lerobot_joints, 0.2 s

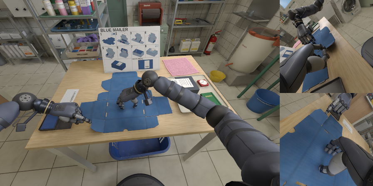R joints 54 22 -60 94 73 -70 -34, 498 27 18, 9 1 -100, -1 100 1, 45, tips 15 17 124, 21 77 125, 4 77 125, -12 78 122, -28 80 110. L joints 32 69 -44 100 122 -67 -79, 424 268 19, 0 -26 -97, -1 97 -26, 0, tips 33 -78 94, 28 -102 124, 6 -40 64, -10 -38 59, -22 -37 54. Torso joints 674. Base. Camera 126 -6 534, 67 -5 -74, -8 -100 0
{"right_j1.pos": 53.6, "right_j2.pos": 21.7, "right_j3.pos": -60.3, "right_j4.pos": 93.7, "right_j5.pos": 72.7, "right_j6.pos": -69.9, "right_j7.pos": -34.5, "right_grip.pos": 47, "right_thumb_x.pos": 14.9, "right_thumb_y.pos": 16.5, "right_thumb_z.pos": 124.3, "right_index_x.pos": 20.9, "right_index_y.pos": 76.6, "right_index_z.pos": 125.2, "right_middle_x.pos": 4.1, "right_middle_y.pos": 77.4, "right_middle_z.pos": 125.2, "right_ring_x.pos": -12.4, "right_ring_y.pos": 78.0, "right_ring_z.pos": 121.7, "right_little_x.pos": -27.6, "right_little_y.pos": 79.8, "right_little_z.pos": 109.5, "left_j1.pos": 31.9, "left_j2.pos": 68.9, "left_j3.pos": -43.7, "left_j4.pos": 100.2, "left_j5.pos": 121.6, "left_j6.pos": -66.8, "left_j7.pos": -79.2, "left_grip.pos": 0, "left_thumb_x.pos": 32.9, "left_thumb_y.pos": -78.4, "left_thumb_z.pos": 94.2, "left_index_x.pos": 27.8, "left_index_y.pos": -102.4, "left_index_z.pos": 123.6, "left_middle_x.pos": 5.5, "left_middle_y.pos": -39.8, "left_middle_z.pos": 63.8, "left_ring_x.pos": -9.8, "left_ring_y.pos": -37.6, "left_ring_z.pos": 58.6, "left_little_x.pos": -22.3, "left_little_y.pos": -37.0, "left_little_z.pos": 54.4, "t1.pos": 674.2, "forward.pos": 0.0, "left.pos": 0.0, "turn_left.pos": 0.0}

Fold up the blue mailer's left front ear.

{"right_j1.pos": 53.0, "right_j2.pos": 21.4, "right_j3.pos": -61.0, "right_j4.pos": 92.7, "right_j5.pos": 72.2, "right_j6.pos": -69.4, "right_j7.pos": -34.9, "right_grip.pos": 54, "right_thumb_x.pos": 17.0, "right_thumb_y.pos": 14.5, "right_thumb_z.pos": 124.3, "right_index_x.pos": 21.9, "right_index_y.pos": 85.3, "right_index_z.pos": 126.5, "right_middle_x.pos": 4.1, "right_middle_y.pos": 77.1, "right_middle_z.pos": 124.9, "right_ring_x.pos": -12.5, "right_ring_y.pos": 77.8, "right_ring_z.pos": 121.7, "right_little_x.pos": -27.6, "right_little_y.pos": 79.7, "right_little_z.pos": 109.5, "left_j1.pos": 32.0, "left_j2.pos": 69.4, "left_j3.pos": -44.1, "left_j4.pos": 98.4, "left_j5.pos": 120.6, "left_j6.pos": -67.8, "left_j7.pos": -79.9, "left_grip.pos": 0, "left_thumb_x.pos": 32.9, "left_thumb_y.pos": -78.4, "left_thumb_z.pos": 94.2, "left_index_x.pos": 29.0, "left_index_y.pos": -112.0, "left_index_z.pos": 120.8, "left_middle_x.pos": 5.5, "left_middle_y.pos": -39.8, "left_middle_z.pos": 63.7, "left_ring_x.pos": -9.9, "left_ring_y.pos": -37.8, "left_ring_z.pos": 58.6, "left_little_x.pos": -21.7, "left_little_y.pos": -37.2, "left_little_z.pos": 55.1, "t1.pos": 673.5, "forward.pos": 0.0, "left.pos": 0.0, "turn_left.pos": 0.0}
